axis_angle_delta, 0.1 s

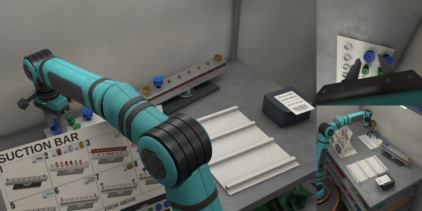R 856 26 71, 0 0 -100, 97 25 0, 50. Base. Camera -123 393 849, 63 -51 -59, -65 -76 -4

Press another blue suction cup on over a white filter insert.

position: 0.0 -0.2 0.0
base: 0.0 0.0 0.0
